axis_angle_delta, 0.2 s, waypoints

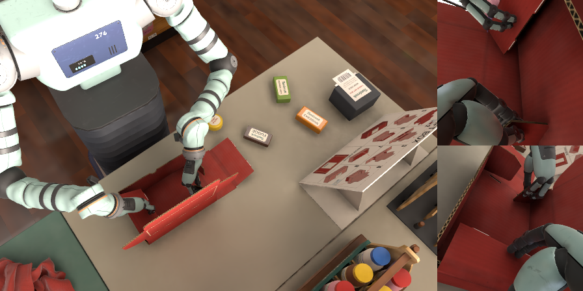R 448 -120 68, -6 -13 -99, 36 92 -15, 77, tips 13 -8 104, 17 79 105, 4 83 105. L 480 75 47, 37 15 -92, -57 82 -9, 0, tips 11 -34 104, 18 -42 105, 5 -43 104. Base. Camera 830 -90 1123, -36 25 -90, 55 83 1

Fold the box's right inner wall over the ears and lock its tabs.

right position: 0.7 0.0 -0.8; rotation: 0.12 -0.03 0.99 9.1; gripper: 6.6; thumb: 0.0 0.7 0.0; index: 0.0 -0.5 0.0; middle: 0.0 -0.6 0.0
left position: 0.1 0.0 -0.3; rotation: 0.24 0.94 -0.25 0.4; thumb: 0.8 -3.7 -2.4; index: -0.4 2.8 -1.8; middle: -0.1 1.1 -0.6
base: 0.0 0.0 0.0
